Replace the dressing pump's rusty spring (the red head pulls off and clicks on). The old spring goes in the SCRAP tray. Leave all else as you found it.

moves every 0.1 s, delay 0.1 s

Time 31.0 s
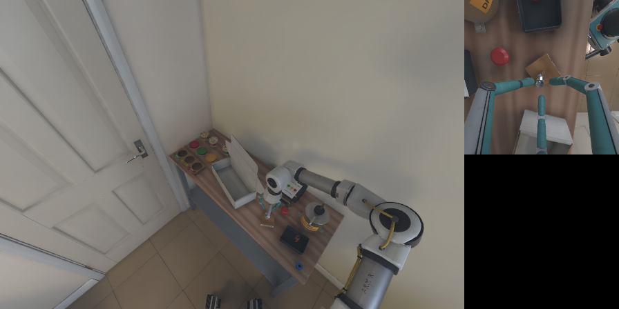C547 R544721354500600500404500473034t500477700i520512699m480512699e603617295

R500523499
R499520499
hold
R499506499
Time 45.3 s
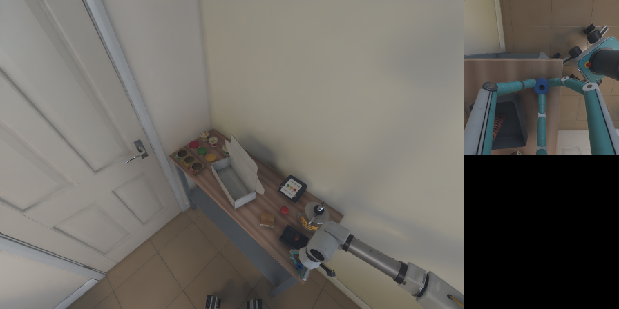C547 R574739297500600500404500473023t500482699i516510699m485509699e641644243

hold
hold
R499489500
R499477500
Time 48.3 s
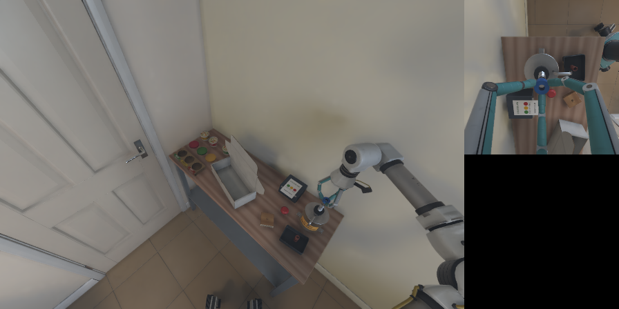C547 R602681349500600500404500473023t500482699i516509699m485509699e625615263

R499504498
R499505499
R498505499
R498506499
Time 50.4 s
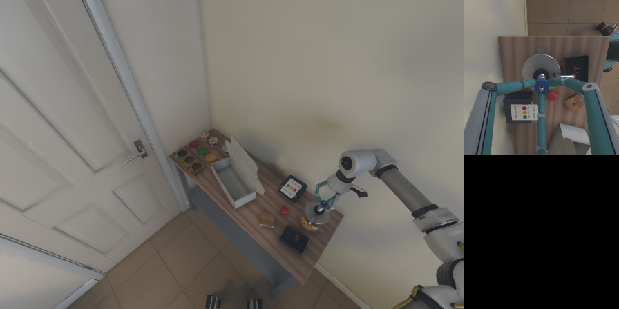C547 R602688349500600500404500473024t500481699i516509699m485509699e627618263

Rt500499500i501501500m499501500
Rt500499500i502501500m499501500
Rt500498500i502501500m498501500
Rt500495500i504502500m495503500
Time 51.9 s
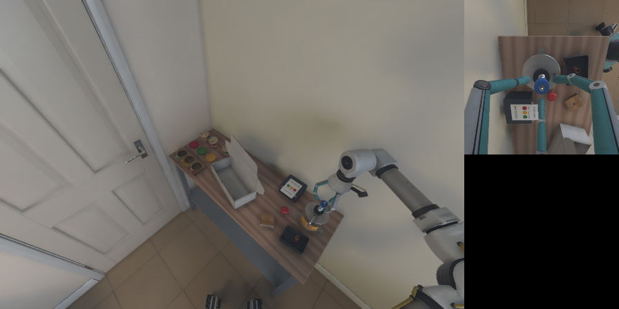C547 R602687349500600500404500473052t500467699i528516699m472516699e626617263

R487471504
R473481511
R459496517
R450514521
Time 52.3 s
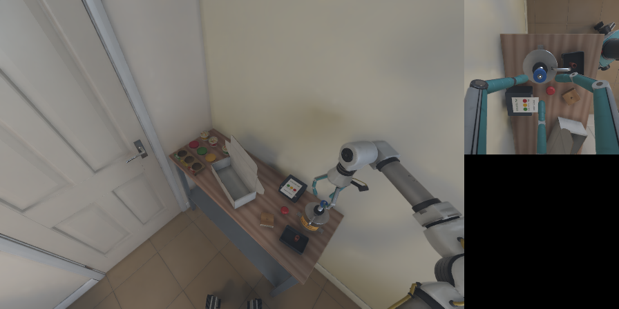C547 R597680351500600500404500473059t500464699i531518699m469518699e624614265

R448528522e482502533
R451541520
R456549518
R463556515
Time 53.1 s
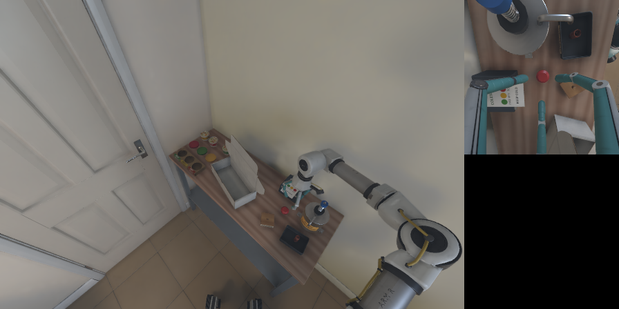C547 R573708362501600499404500473060t500464699i531518699m469518699e614616283

R491556502
R495544500
R497532499
R498518499
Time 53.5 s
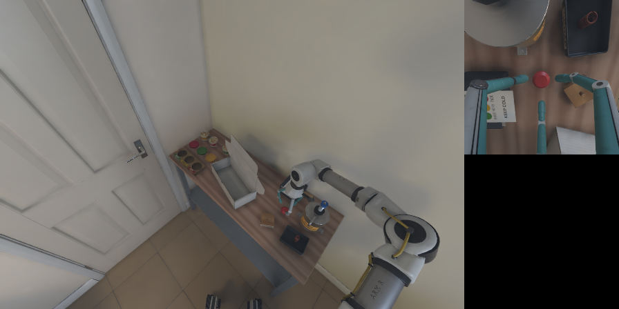C547 R571725363500600499404500473060t500464699i531518699m469518699e613623289

R499509499
hold
hold
hold
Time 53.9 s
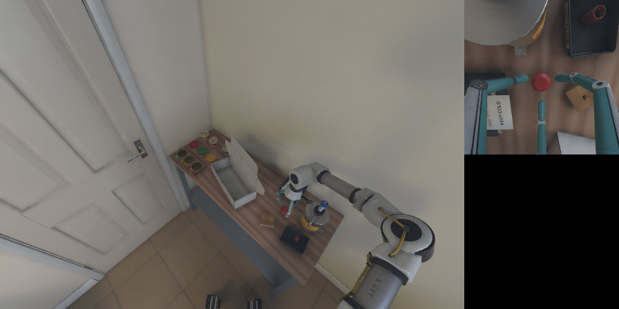C547 R571729363500600500404500473060t500464699i531518699m469518699e612625290

hold
R499506499
R499514499
R499519499
R499519499
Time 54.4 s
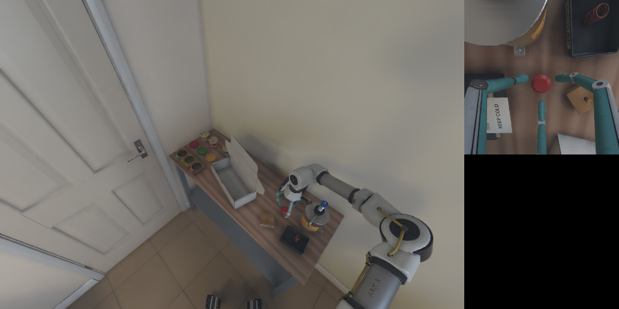C547 R571731363500600500404500473060t500464699i531518699m469518699e612626291

R499513499
hold
hold
hold
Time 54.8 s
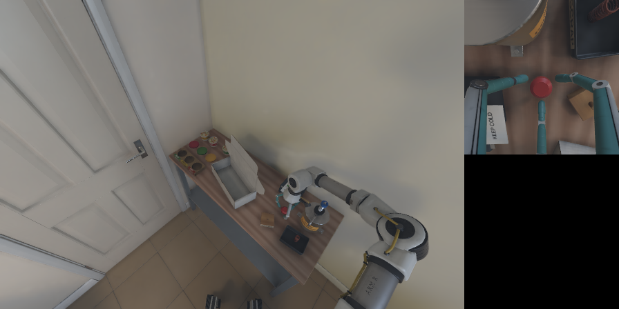C547 R571736363500600500404500473060t500464699i531518699m469518699e612628292

hold
Rt500503500i498499500m502499500
Rt500508500i493496500m507496500
Rt500512500i490495500m510494500
Rt500505500i491495500m509494500
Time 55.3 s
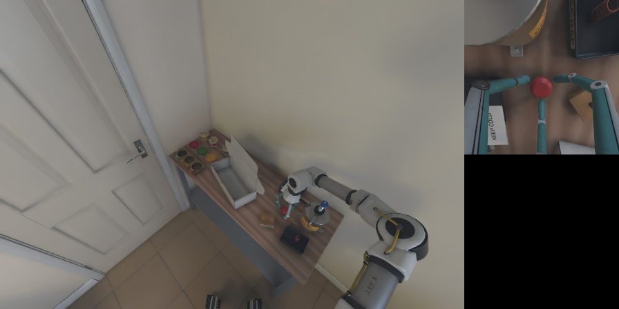C547 R571736363500600500404500473049t500470699i527515699m473516699e612628292

Rt500506499i494496499m507496499
Rt500513496i485492495m515491495
Rt500522493i476487491m525486490
Rt500521493i475486490m526485489
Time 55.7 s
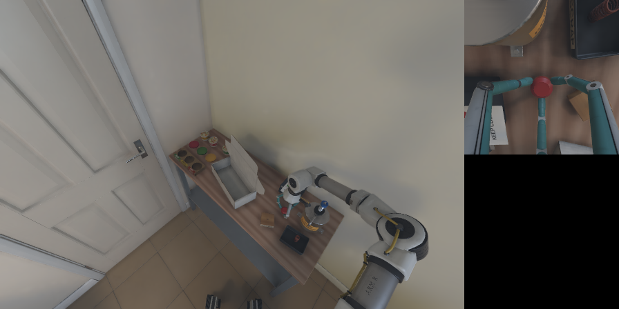C547 R571736363500600500404500473038t500475699i522513699m478513699e612628292

Rm525484490
Rt500519494i475485490
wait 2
R499488499
R499476499e504496494
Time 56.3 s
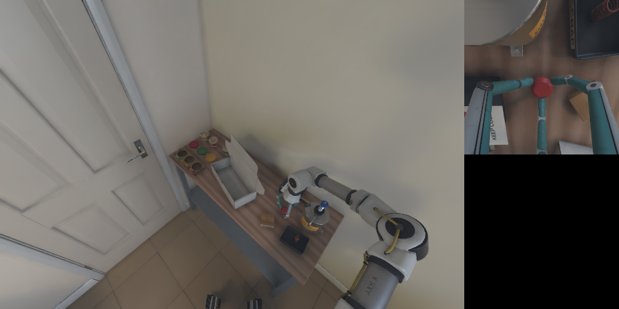C547 R571736363500600500404500473037t500476698i522513699m479513699e612628292

R500458498e505489489
R502443497e504482486
R506432496e505478482
R510427494e506477479
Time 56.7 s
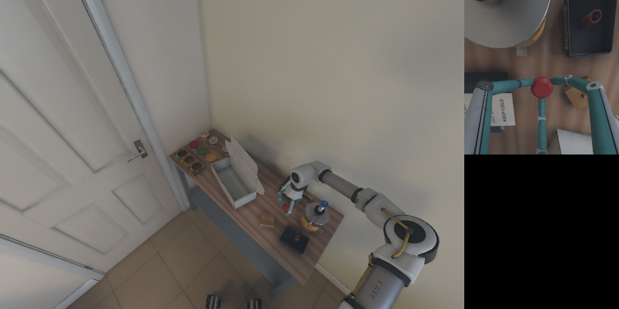C547 R571723362500600500404500473037t500476698i522513699m479513699e613624289

R516426491e508479476
R521427488e510482474
R527429486
R532432483
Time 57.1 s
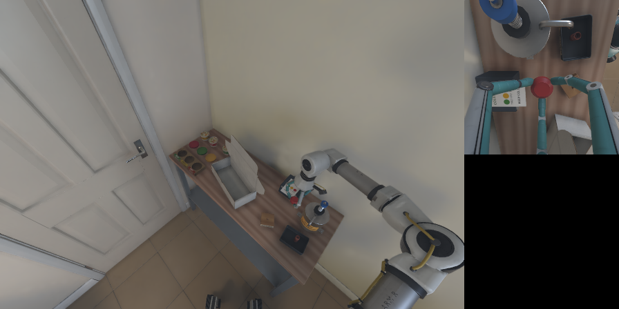C547 R577701360500600500404500473037t500476698i522513699m479513699e615617281

R538436480
R543441478
R546451476
R547462476e517503472
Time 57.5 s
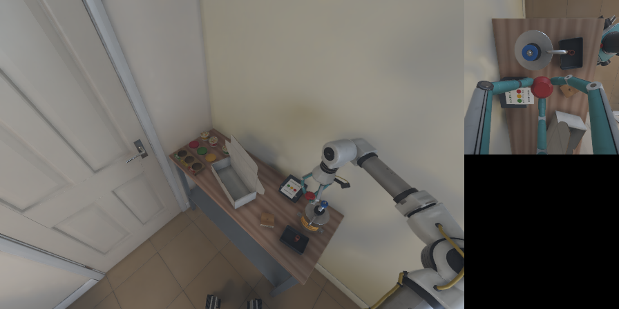C547 R589681355500600500404500473037t500476698i522513699m479513699e619612272

R539480480
R529496485t500518495i474486490m524483490
R516506491
R507509495
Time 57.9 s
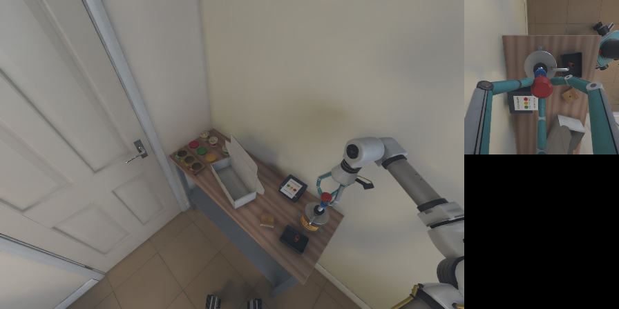C547 R601675349499600500404499473037t500476698i521513698m478513699e624613264

R501507498
hold
hold
hold
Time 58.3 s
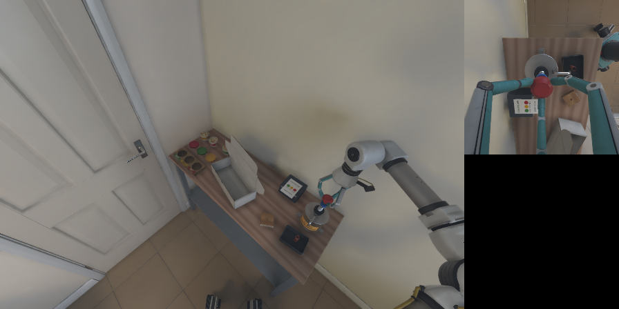C547 R602678349500600500404500473037t500476698i521513698m478513699e625614263

hold
Rt500521494i472483489m529482488
R499500499t500523493i470482487m531481486
R498502498i469482487m532480486
R498505498
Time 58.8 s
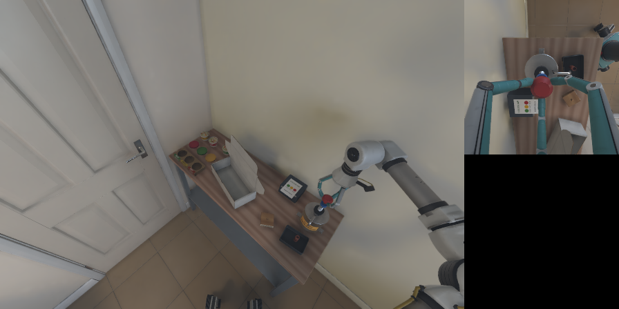C547 R602678349500600500404500473036t500476698i521513698m478513699e625614263

R498506498
R499506499
R499506499
R499507499
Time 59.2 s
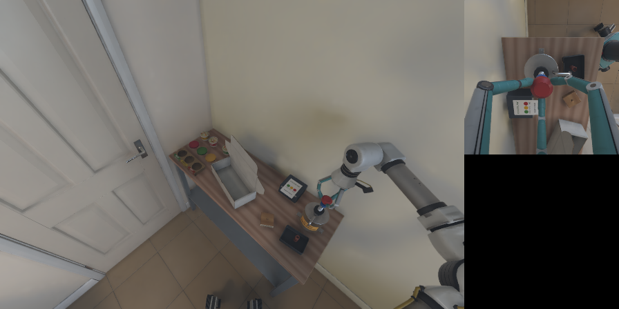C547 R602680349500600500404500473036t500476698i521513698m478513699e625615263

R499508499
R499509499
R499510499
R500512499
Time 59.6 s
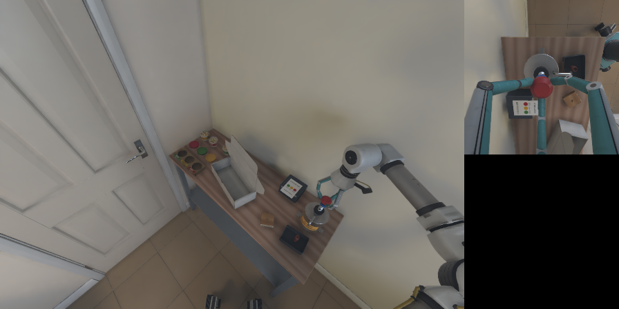C547 R602681349500600500404500473036t500476698i521512698m478513699e626615263

R500511499
R500513499
R500515499t500525492m532482487
hold
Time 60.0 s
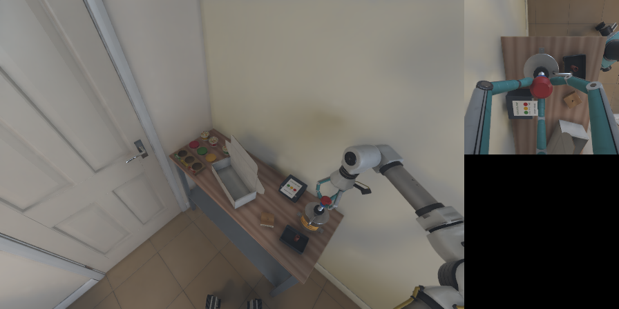C547 R603682350500600501404500473036t500475698i521512698m479512698e627616264

hold
hold
R501507499
R501500499
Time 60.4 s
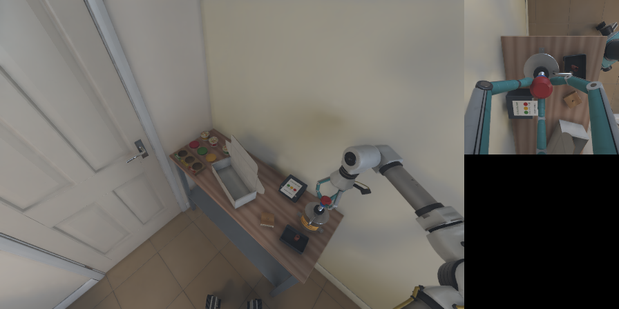C547 R603682350500600501404500473036t500475698i521511697m479512698e627616264

R501496499
R500495498e502503500
R499495498
hold
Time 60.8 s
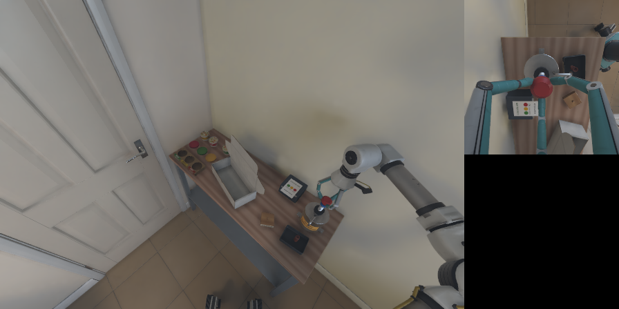C547 R603682349500600500404500473036t500475698i521512698m479513698e626615263

hold
hold
Rt500519494i476486491m524485491
Rt500506499i492495498m508495498
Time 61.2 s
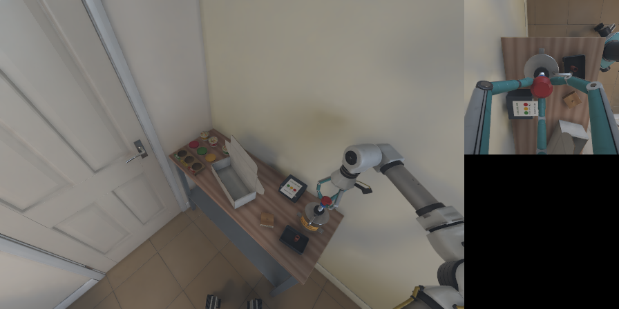C547 R602681348500600500404500473036t500475698i522512698m479513699e626616263

Rt500499500i501500500m499500500
Rt500499500i501501500m499501500
Rt500499500i501501500m499501500
Rt500498500i501501500m499501500
Rt500494500i505503500m494503500
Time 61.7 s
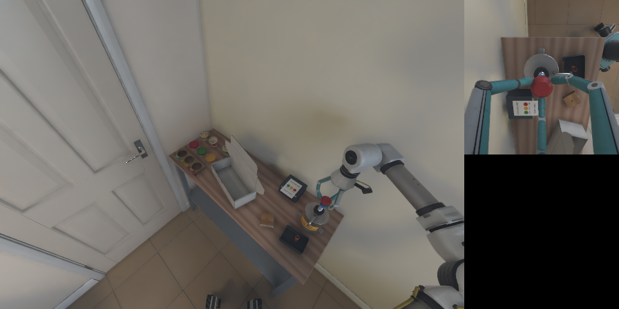C547 R602681349500600500404500473041t500473698i524513699m476514699e626616263

Rt500492500i506504500m493504500
Rt500494501i506503501
Ri503502501m497501500
hold
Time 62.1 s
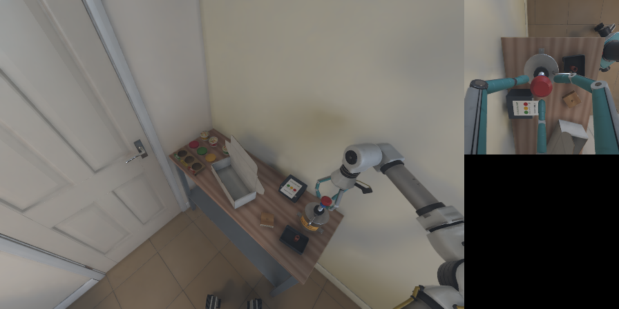C547 R602681349500600500404500473056t500465699i530517699m470518699e626616263

hold
R499490499t500499500
R499479499
R499463499
R498452498
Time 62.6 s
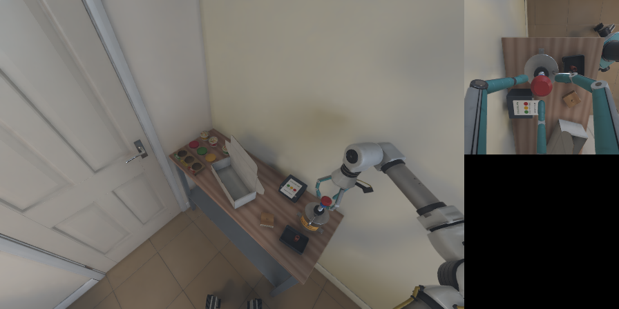C547 R602679349500600500404500473059t500464699i531518700m469518699e625615263

R498447498
R498448498e488485504
R498457499
R498468499
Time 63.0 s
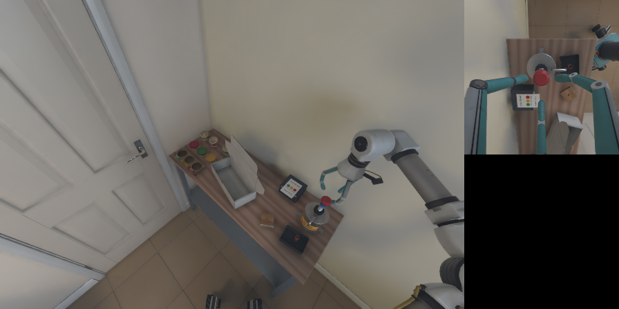C547 R602664349500600500404500473059t500463699i531518700m469518699e622609263

R498480499
hold
hold
hold
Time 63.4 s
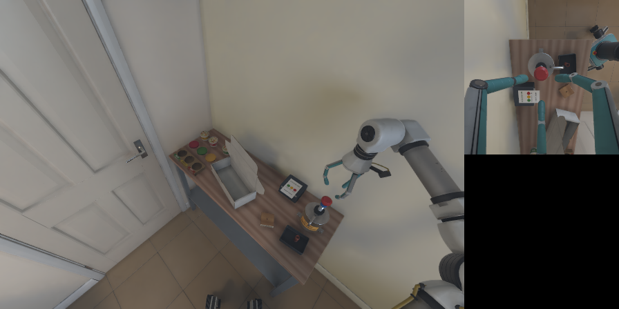C547 R602656348500600500404500473059t500463699i531518700m469518699e620606264

hold
hold
hold
hold
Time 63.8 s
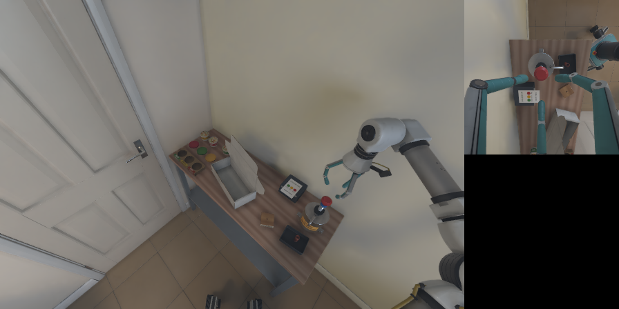C547 R602656348500600500404500473059t500463699i531518700m469518699e619606264

R499499499
hold
hold
hold
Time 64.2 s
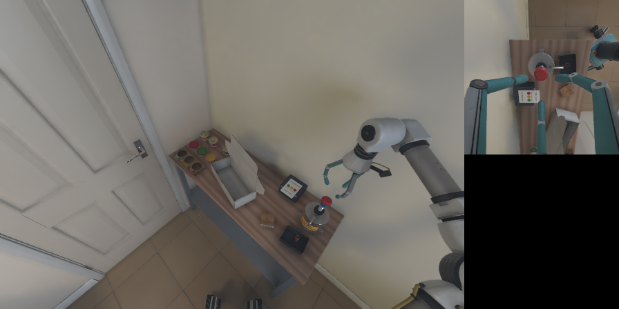C547 R602656348500600500404500473059t500463699i531518700m469518699e619606264

done
